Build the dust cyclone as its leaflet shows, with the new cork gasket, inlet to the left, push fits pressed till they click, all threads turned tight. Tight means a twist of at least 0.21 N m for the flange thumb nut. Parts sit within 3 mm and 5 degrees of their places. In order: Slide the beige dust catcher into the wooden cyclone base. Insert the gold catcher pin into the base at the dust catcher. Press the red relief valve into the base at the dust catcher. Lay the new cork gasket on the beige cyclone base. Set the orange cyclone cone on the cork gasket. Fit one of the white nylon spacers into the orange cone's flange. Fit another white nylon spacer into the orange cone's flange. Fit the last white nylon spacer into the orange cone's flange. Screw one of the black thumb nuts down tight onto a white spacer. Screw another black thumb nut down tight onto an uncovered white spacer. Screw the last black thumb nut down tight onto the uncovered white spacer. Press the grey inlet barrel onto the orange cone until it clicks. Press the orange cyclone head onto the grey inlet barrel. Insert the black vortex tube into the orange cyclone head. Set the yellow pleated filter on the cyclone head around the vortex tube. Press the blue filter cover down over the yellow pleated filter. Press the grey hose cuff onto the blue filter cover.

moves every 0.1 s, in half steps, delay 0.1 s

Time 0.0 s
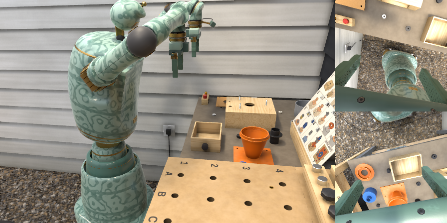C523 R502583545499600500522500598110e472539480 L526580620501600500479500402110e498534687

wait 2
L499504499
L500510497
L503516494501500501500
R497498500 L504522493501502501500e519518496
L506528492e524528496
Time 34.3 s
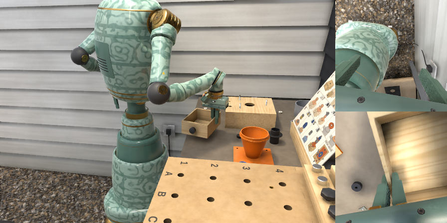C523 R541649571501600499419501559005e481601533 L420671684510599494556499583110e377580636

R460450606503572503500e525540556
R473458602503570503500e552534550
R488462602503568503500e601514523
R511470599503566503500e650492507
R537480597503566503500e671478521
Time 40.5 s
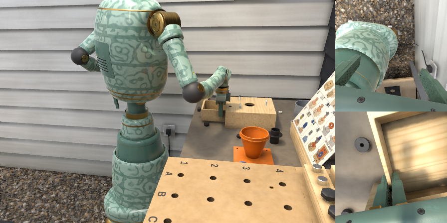C523 R556659602500600501521499598005e516602542 L420671684510599494556499583110e377580636

R509496497
R509496497
hold
hold
hold
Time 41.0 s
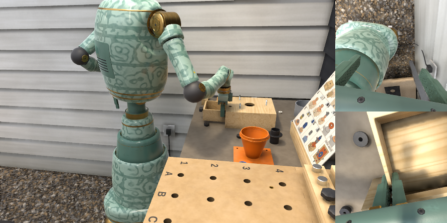C523 R558659602500600501521499598005e517602542 L420671684510599494556499583110e377580636

hold
hold
R500496503
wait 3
R500498500503500500518
hold
hold
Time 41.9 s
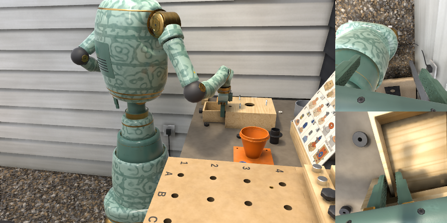C523 R558659602500600501521499598023e517602542 L420670684510599494556499583110e377580636

R499500501500500500500
hold
hold
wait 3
R500500497
hold
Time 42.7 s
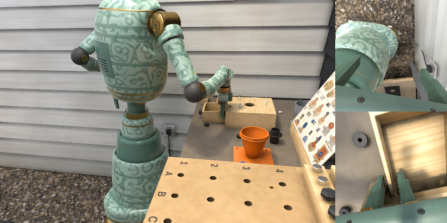C523 R558659602500600501521499598023e517602542 L420671684510599494556499583110e377580636

hold
hold
R500470500
R496442504500500500495
R477440519
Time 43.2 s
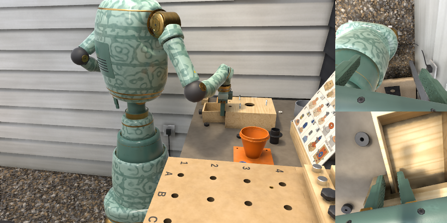C523 R558654602500600501521499598020e518601541 L420671684510599494556499583110e377580636

R454456535500500500492e505502511
R433476552e493518528
R419492563500500500496e486528541
R413498568e483532549
R413502565500500500495e477532552
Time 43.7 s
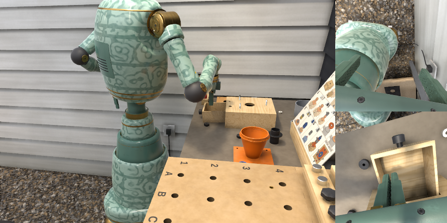C523 R540647616500600501521499598003e517605548 L420671684510599494556499583110e377580636

R419516551e466530543
R427534536
R451550521
R476558509
R497554500
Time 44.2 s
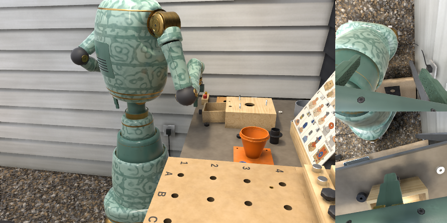C523 R525655625500600501521499598000e510610555 L420671684510599494556499583110e377580636

R513542496
R523522495
R531506492
R541500491
R553498489
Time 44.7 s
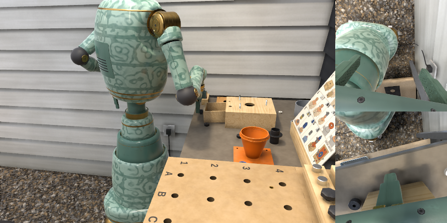C523 R531663623500600501521499598000e512609554 L420671684510599494556499583110e377580636

R556498489
R556500489
R553500489
R554498488500500500500
R553500489
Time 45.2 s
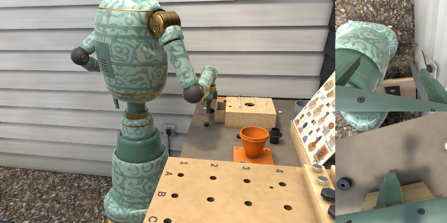C523 R545662620500600501521499598000e518607553 L420671684510599494556499583110e377580636

R553500489
R543500490
R534498493
R526498495
R519498496
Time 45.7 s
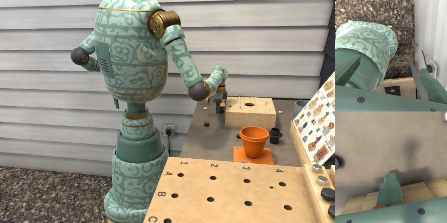C523 R556663618500600501521499598000e523605553 L420671684510599494556499583110e377580636

R511500498
hold
hold
hold
R494478508500502500500
R481458526500504503500
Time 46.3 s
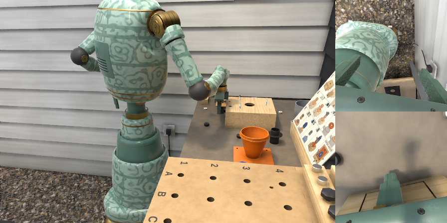C523 R557662618500600501521499598000e524604553 L420671684510599494556499583110e377580636

R477460569502512511500
R483474607504522516516
R489478628505528520500
R489480631506528521511
R489478628509526519500e508496613
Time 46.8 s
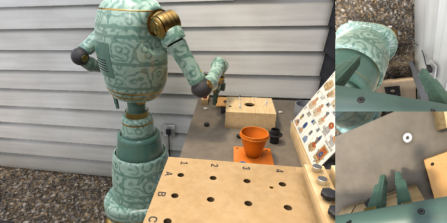C523 R553654642488599505538500592023e529606577 L420671684510599494556499583110e377580636

R489478628511526517507e501490609
R490478630511528517500
R490480627511528517507
R491480621511526514500
R491486607511524512500
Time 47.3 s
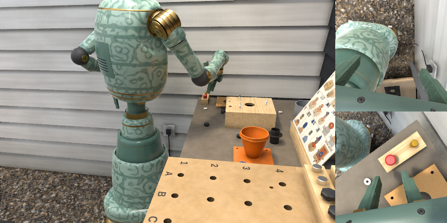C523 R551649673476596517558501581037e530602601 L420671684510599494556499583110e377580636

R491502572510516507500
R492520535
R494522514503502500500
R497514506
R500506503
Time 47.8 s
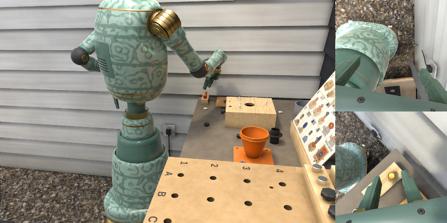C523 R549651690472593525567500574037e529597613 L420671684510599494556499583110e377580636

hold
hold
hold
R499516499500502500500
R496532498
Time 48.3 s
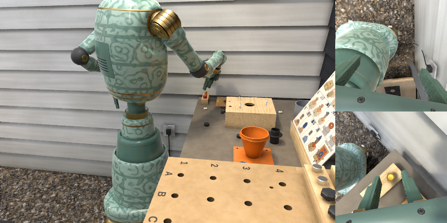C523 R549652690472593525567500574037e529597614 L420671684510599494556499583110e377580636

R494538497
R496532498
R497518500
hold
R500500500
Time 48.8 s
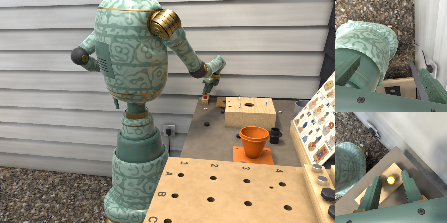C523 R548659690472593525568500574037e528598614 L420671684510599494556499583110e377580636

R500500500501500499462
hold
hold
hold
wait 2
R501470499
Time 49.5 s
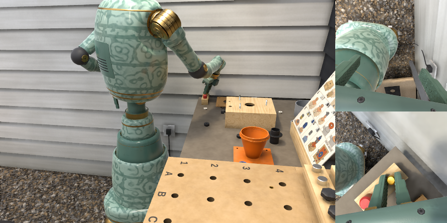C523 R548659690473593526568499574014e528598614 L420671684510599494556499583110e377580636

R503440494
R509422472500494500500
R522420444499488501500
R532438415499480501500
R540456397499474501500
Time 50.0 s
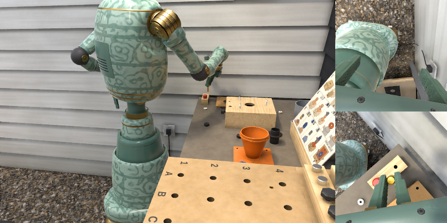C523 R551643682472593525564499577014e530599608 L420671684510599494556499583110e377580636

R545466387499474501500
R543468385499474501500
R545468384499472501500
R545470384499472501500e554466408
R545476384499472501500e545464408
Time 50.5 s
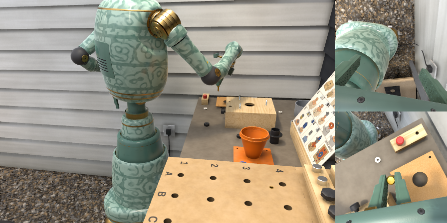C523 R562634653467593517543499590014e540598587 L420671684510599494556499583110e377580636

R545484384499474501500e531466416
R542492390499476501500e525464422
R536500403499478501500
R517514440499486501500
R502524473
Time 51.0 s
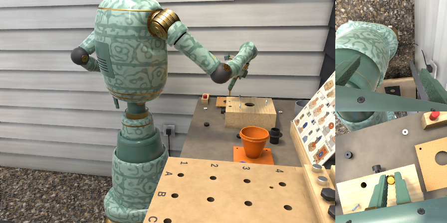C523 R572632624463592509522500597014e547590564 L420670684510599494556499583110e377580636

R496522493
R496512498
hold
hold
R500500500
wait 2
R497502500
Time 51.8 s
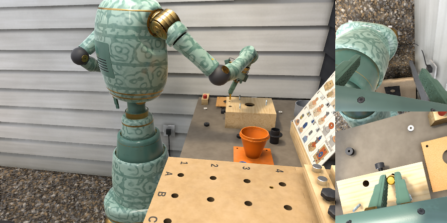C523 R571635623463592508522500598014e546591563 L420671684510599494556499583110e377580636

R497506500500498500500
R497508500
R497510500
R497510500500500497500
R499510499
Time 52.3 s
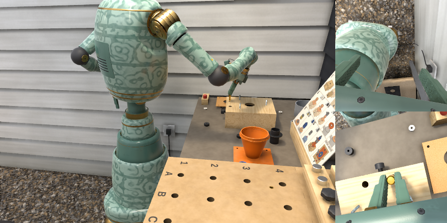C523 R571637623463593508521500598014e545593564 L420671684510599494556499583110e377580636

R500508500500500500500
R501508499
R501510499
R499510499
R499510499
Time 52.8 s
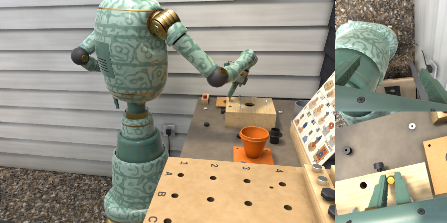C523 R571640623463593508521500598014e544594564 L420671684510599494556499583110e377580636

R500510500
R500510500
R499510499
R499510499
R499512499
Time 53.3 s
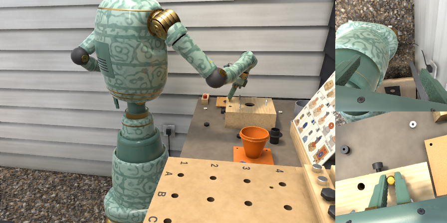C523 R571643623463593508521500598014e543595565 L420671684510599494556499583110e377580636

R500512500e491510508
R500510500
R500510500
R500510500
R500500500
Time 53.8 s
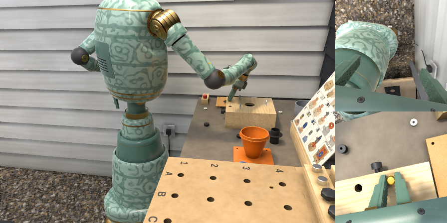C523 R571645623463593508521500598014e541597567 L420670684510599494556499583110e377580636

hold
hold
hold
hold
hold
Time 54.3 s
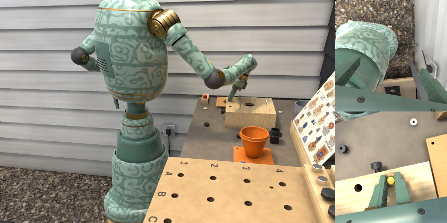C523 R571645623463593508521500598014e541597567 L420671684510599494556499583110e377580636

R499500499500500500513
hold
hold
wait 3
R506472503
R508446512500496497500
